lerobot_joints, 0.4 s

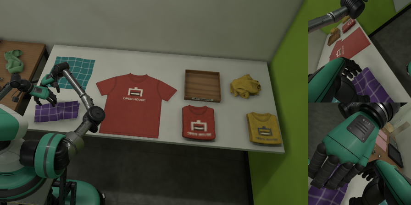R joints 76 22 -55 81 91 -84 -44, 521 9 969, 0 1 -100, -9 100 1, 61, tips 14 8 125, 22 85 126, 4 84 126, -13 83 122, -29 85 111. L joints 56 28 -40 113 76 -90 -21, 425 7 967, 1 -1 -100, -9 100 -1, 61, tips 14 -9 124, 21 -85 126, 3 -84 126, -13 -82 122, -28 -87 110. Torso joints 230. Base. Camera -387 -666 2262, 57 4 -82, 10 -99 2
{"right_j1.pos": 76.3, "right_j2.pos": 22.0, "right_j3.pos": -55.3, "right_j4.pos": 80.7, "right_j5.pos": 91.2, "right_j6.pos": -83.9, "right_j7.pos": -43.8, "right_grip.pos": 64, "right_thumb_x.pos": 14.4, "right_thumb_y.pos": 8.4, "right_thumb_z.pos": 124.6, "right_index_x.pos": 22.3, "right_index_y.pos": 84.6, "right_index_z.pos": 126.4, "right_middle_x.pos": 3.6, "right_middle_y.pos": 84.1, "right_middle_z.pos": 125.8, "right_ring_x.pos": -12.7, "right_ring_y.pos": 82.6, "right_ring_z.pos": 122.2, "right_little_x.pos": -28.8, "right_little_y.pos": 84.5, "right_little_z.pos": 110.7, "left_j1.pos": 56.3, "left_j2.pos": 27.7, "left_j3.pos": -40.2, "left_j4.pos": 112.7, "left_j5.pos": 76.0, "left_j6.pos": -89.7, "left_j7.pos": -21.3, "left_grip.pos": 63, "left_thumb_x.pos": 14.2, "left_thumb_y.pos": -8.5, "left_thumb_z.pos": 124.2, "left_index_x.pos": 21.4, "left_index_y.pos": -85.2, "left_index_z.pos": 126.4, "left_middle_x.pos": 3.5, "left_middle_y.pos": -83.7, "left_middle_z.pos": 126.3, "left_ring_x.pos": -12.6, "left_ring_y.pos": -82.4, "left_ring_z.pos": 122.1, "left_little_x.pos": -28.2, "left_little_y.pos": -86.5, "left_little_z.pos": 109.9, "t1.pos": 230.1, "forward.pos": 0.0, "left.pos": 0.0, "turn_left.pos": 0.0}

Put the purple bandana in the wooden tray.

{"right_j1.pos": 74.3, "right_j2.pos": 20.0, "right_j3.pos": -56.1, "right_j4.pos": 76.2, "right_j5.pos": 91.6, "right_j6.pos": -83.9, "right_j7.pos": -51.9, "right_grip.pos": 67, "right_thumb_x.pos": 15.0, "right_thumb_y.pos": 7.5, "right_thumb_z.pos": 123.9, "right_index_x.pos": 20.6, "right_index_y.pos": 86.5, "right_index_z.pos": 125.1, "right_middle_x.pos": 4.1, "right_middle_y.pos": 86.2, "right_middle_z.pos": 125.5, "right_ring_x.pos": -12.0, "right_ring_y.pos": 87.1, "right_ring_z.pos": 121.6, "right_little_x.pos": -27.7, "right_little_y.pos": 89.7, "right_little_z.pos": 109.1, "left_j1.pos": 52.4, "left_j2.pos": 28.5, "left_j3.pos": -41.9, "left_j4.pos": 113.3, "left_j5.pos": 70.8, "left_j6.pos": -85.2, "left_j7.pos": -19.2, "left_grip.pos": 67, "left_thumb_x.pos": 15.2, "left_thumb_y.pos": -7.5, "left_thumb_z.pos": 124.2, "left_index_x.pos": 21.0, "left_index_y.pos": -87.0, "left_index_z.pos": 126.0, "left_middle_x.pos": 4.0, "left_middle_y.pos": -86.2, "left_middle_z.pos": 125.8, "left_ring_x.pos": -12.5, "left_ring_y.pos": -87.4, "left_ring_z.pos": 121.5, "left_little_x.pos": -27.9, "left_little_y.pos": -89.3, "left_little_z.pos": 108.5, "t1.pos": 230.1, "forward.pos": 0.1, "left.pos": 0.3, "turn_left.pos": 0.0}
